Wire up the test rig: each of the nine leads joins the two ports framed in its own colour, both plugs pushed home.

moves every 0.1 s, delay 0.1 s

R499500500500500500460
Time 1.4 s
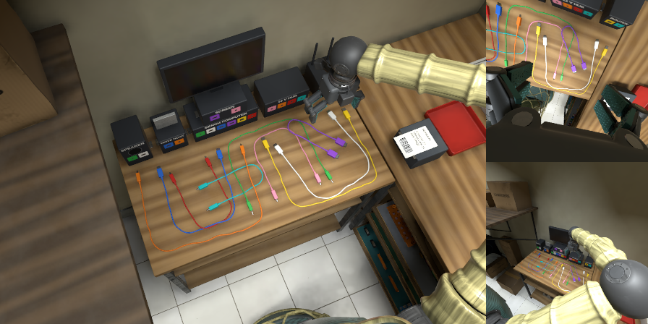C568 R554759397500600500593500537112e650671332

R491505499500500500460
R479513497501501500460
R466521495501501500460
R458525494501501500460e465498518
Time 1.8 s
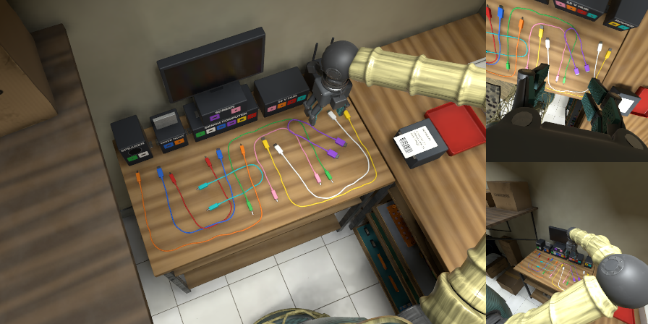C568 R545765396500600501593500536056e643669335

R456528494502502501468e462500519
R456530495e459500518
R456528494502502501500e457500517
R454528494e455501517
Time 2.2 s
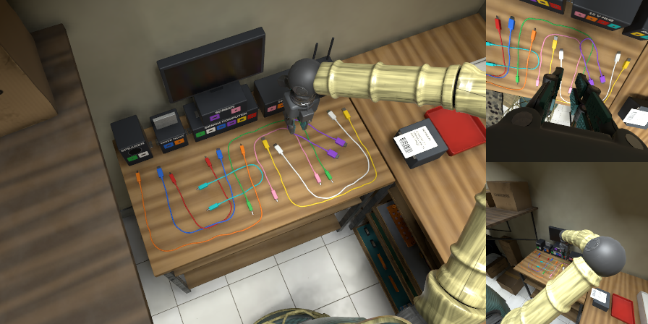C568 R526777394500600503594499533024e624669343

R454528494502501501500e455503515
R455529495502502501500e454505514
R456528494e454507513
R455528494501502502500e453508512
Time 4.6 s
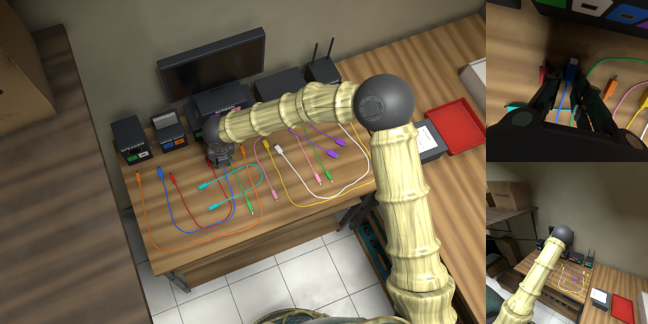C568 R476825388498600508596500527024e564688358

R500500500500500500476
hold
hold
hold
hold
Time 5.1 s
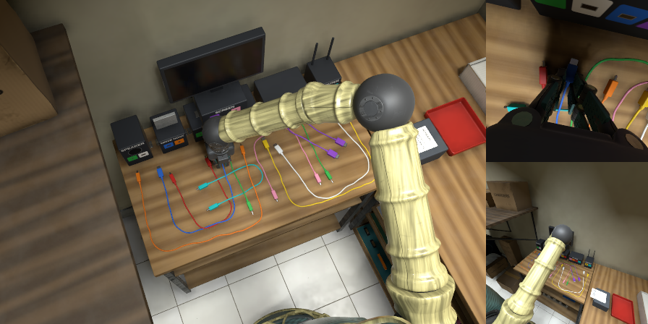C568 R476825388498600508596500527015e564688358

hold
R503485501e510494499
R508472505501498500500e520486496
R517471513503493501500e527485496
R521481520505490502500e529490499
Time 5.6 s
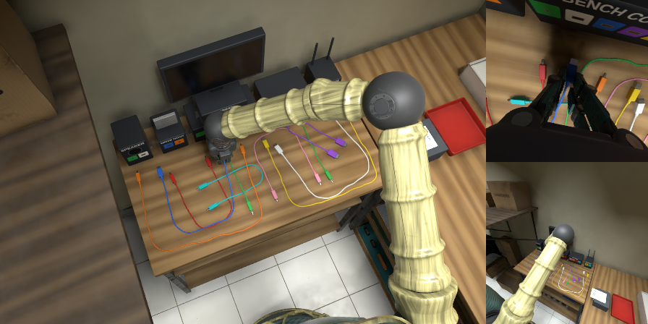C568 R478817389497600509595500530015e568685358

R511491524504493501500e519499503
R499497522
R494500513
hold
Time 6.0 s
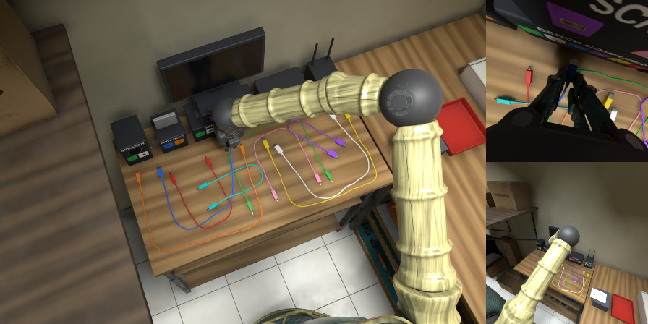C568 R482814399495599513593500538015e575684359

R500499500
hold
hold
hold
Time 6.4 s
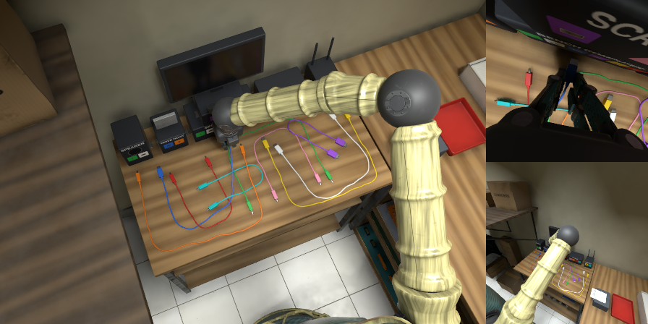C568 R481814399495599514593499538015e575685359

hold
R499500503
R498500506
R497500507
R497500507
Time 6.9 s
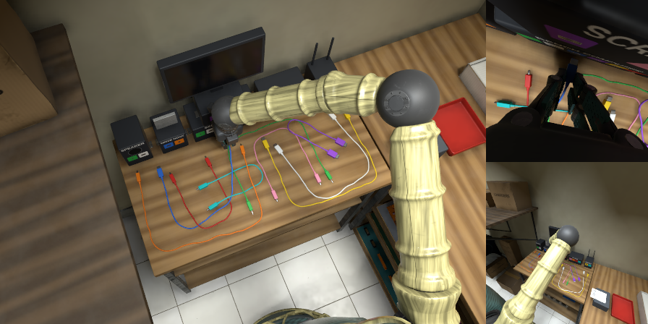C568 R481814401495599513593499538015e574686359

R497500508
R496500509
R496499510
R495499511501500501500
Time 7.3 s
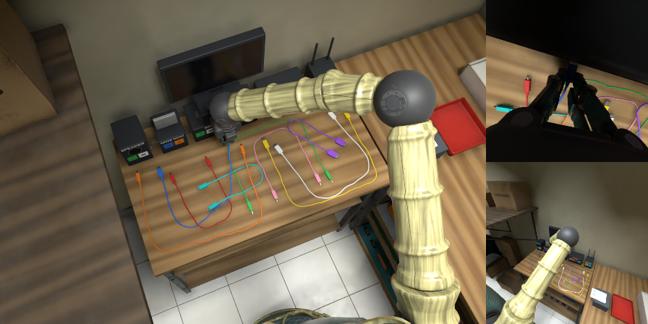C568 R480814403496599513593499538015e573688360

R495500511
R497499507
R499499503
R501499500e503497499
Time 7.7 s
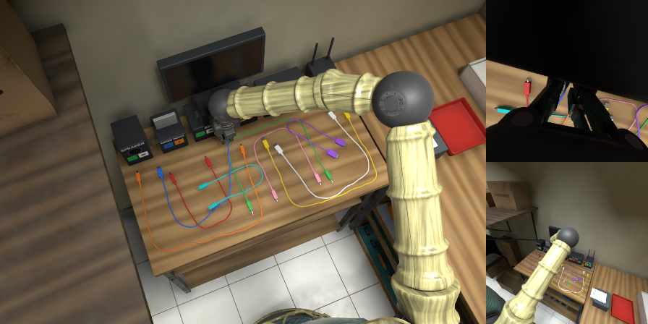C568 R479814404496599512593500537015e573688361

R501499499
hold
hold
R500499499500501500510
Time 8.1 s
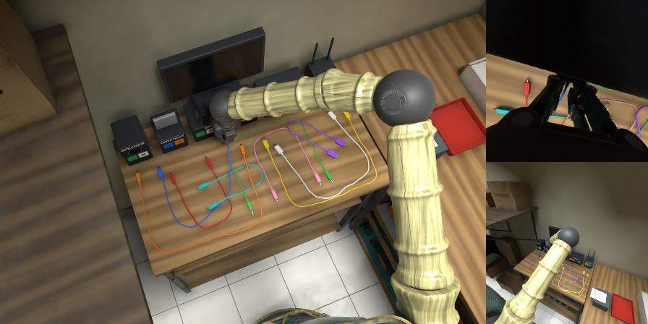C568 R479814404495599513593500538015e574688361

R500499499500500500507
hold
hold
R500495499
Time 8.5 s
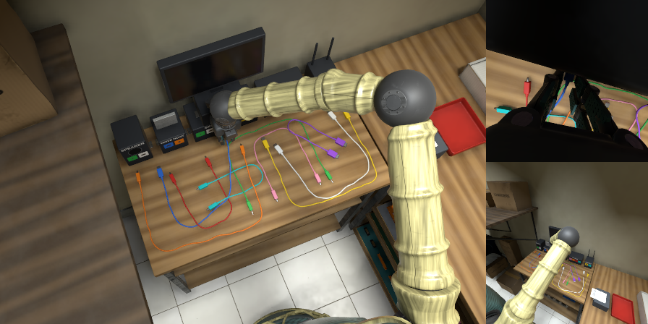C568 R479814404495599513593500538022e574688361

R501487498
R505483494499502500500
R512487488497504499500
R520495484493506497500e517497500
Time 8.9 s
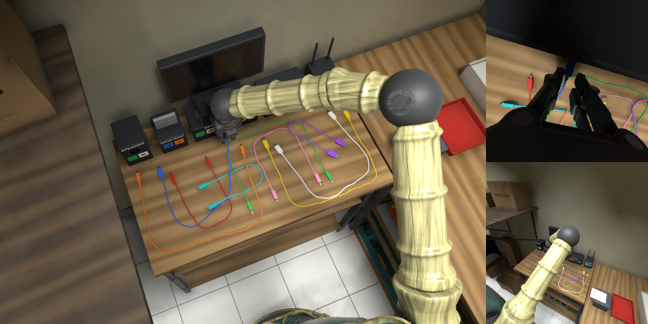C568 R482808401495599512594500535022e577683358

R526500484489508496500e522504505
R530504485490508497500e523503504
R532505485e524497500
R524503488
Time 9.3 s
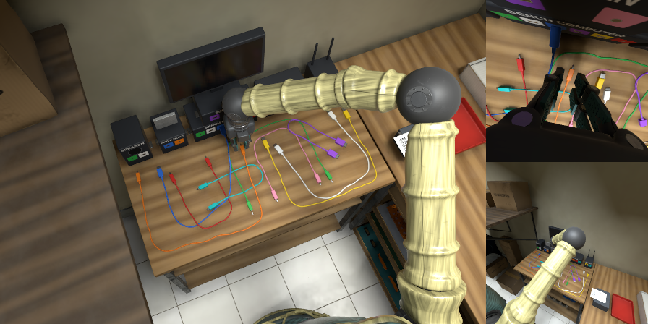C568 R493809396500600501597500526022e584684359

R512501494
hold
hold
hold
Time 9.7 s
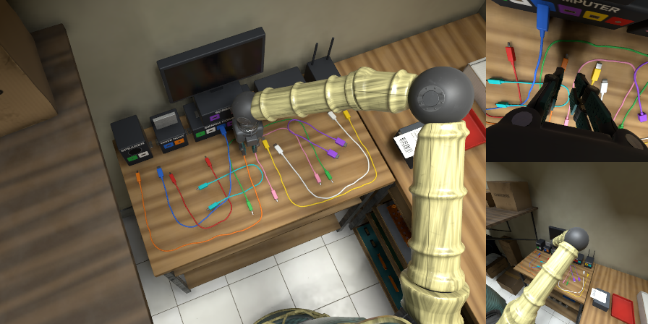C568 R497810393500600500597500526022e589682359

R500499499
hold
R496506499500502500500
R490516498500504500500
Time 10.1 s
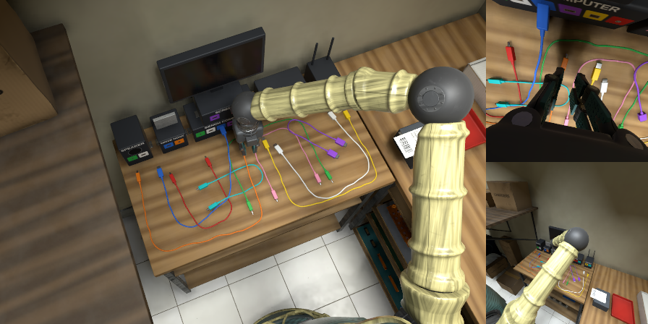C568 R497810393500600500597500526022e589682359

R489524497
R493528498500502500500e486515508
R499525500500501500500
R501521500
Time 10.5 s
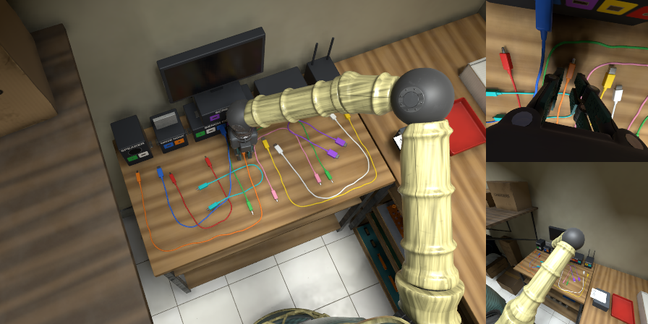C568 R494820392500600500598500522022e583686361

R500513499
hold
hold
hold
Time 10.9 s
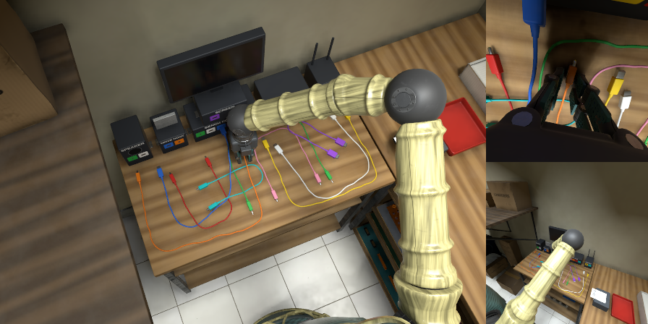C568 R494825392500600500598500522022e581689362

R500500500500500500478
hold
hold
hold
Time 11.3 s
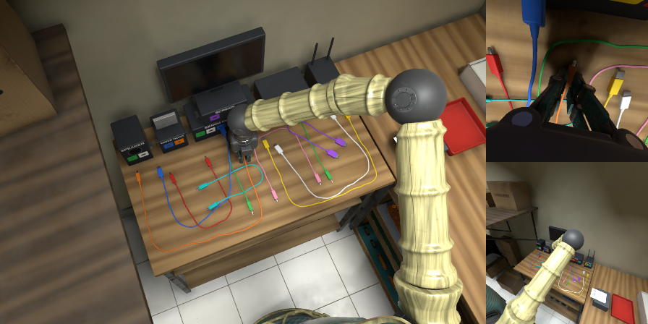C568 R494825392500600500598500522011e581690362

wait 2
R500485499
R501470498e512486493
R507459496500498500500e521481490
R516460495500496500500e528480488
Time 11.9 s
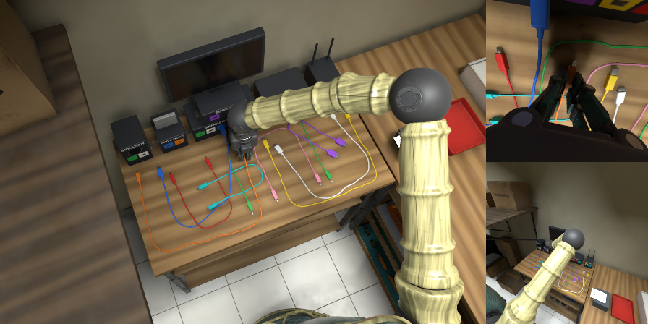C568 R494819392500600500598500522011e583686361

R530471494500492500500e538484490
R541487491499487500500e544492494
R541503489499487499500e539499498
R533515488500489499500
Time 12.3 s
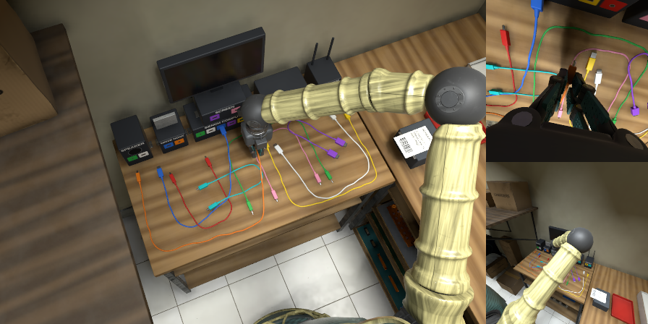C568 R508807388499600500593501536011e603680356

R517528488500493499500
R502535490
R497534494e484513510
R498526497500500500510e490513509
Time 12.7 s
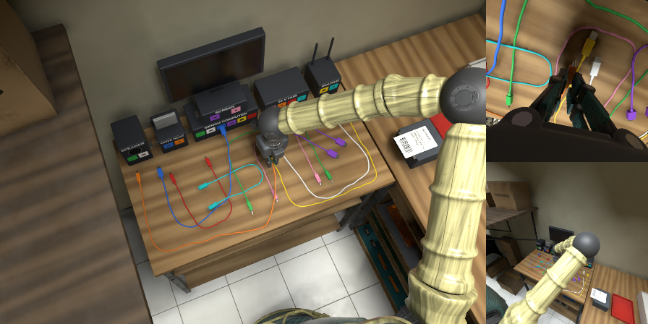C568 R514819384500600500590500544011e601684359

R500513499500500501507
hold
hold
hold
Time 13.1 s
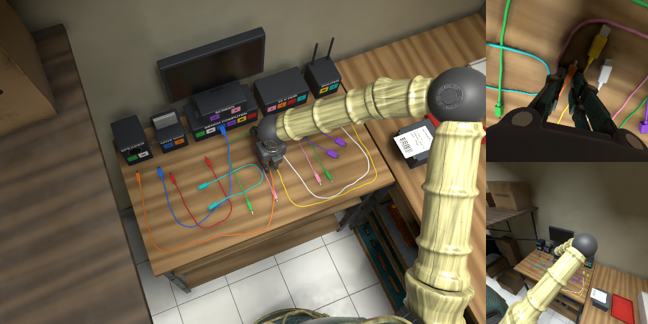C568 R514824384500600500590500544018e600686361

hold
R500491499
R499482498500500500503
R496476493
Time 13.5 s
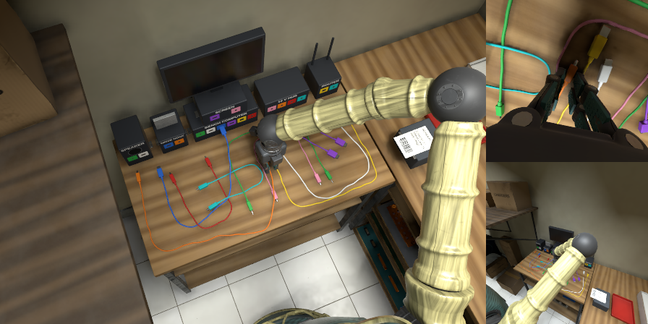C568 R514822384500600500590500544018e601684359

R492476488500498499500
R490485487500485499500e504498498
R491494487500470500500e508510506
R493501488499461500500e508514509
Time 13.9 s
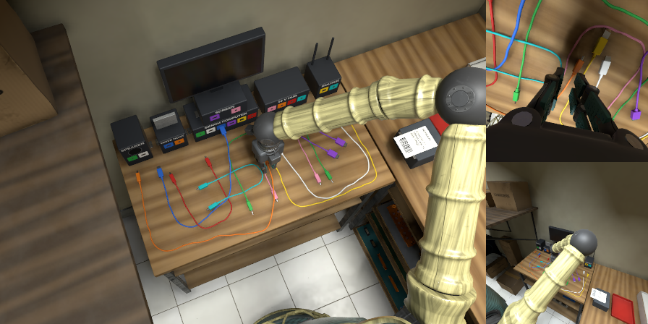C568 R511814379500600500586499552021e602681357

R493502488499459500500e506515509
R491503487500458500500e505516510
R492503488500458501500e504515509
R492503489499459501500e503514508
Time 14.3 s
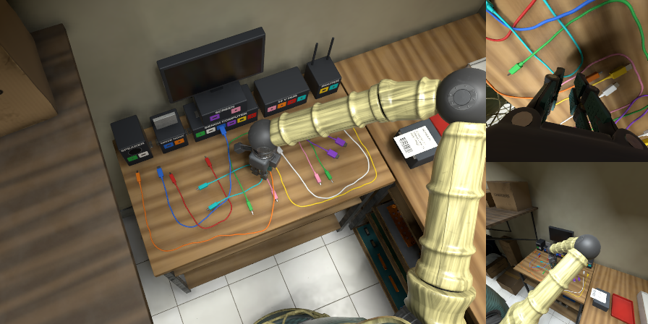C568 R508815374500600500541500591021e605687361

R492503488500458500500e502515508
R492503487500458500500e501515508
R493503488500460500500e500513507
R493502490500465500500e500511506
